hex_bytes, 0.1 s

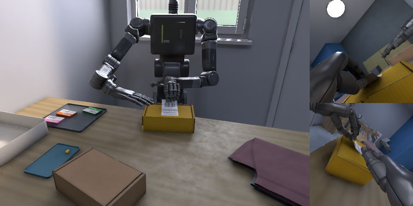R -97 453 950, 36 93 -11, 88 -38 -28, 30, tips 55 104 74, 27 145 95, 4 153 102, -18 145 97, -40 123 85. L 66 414 986, -3 53 -85, 2 85 53, 0, tips 15 -41 124, 21 -52 125, 3 -53 125, -13 -52 121, -27 -50 110. Base. Camera 1321, 0 40 92, 100 0 0

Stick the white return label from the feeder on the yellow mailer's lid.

81884B838800800800AEF800800800800800800800800800800800800800800800800800800800800800FFF80780E806800800800800800800800800800800800800800800800
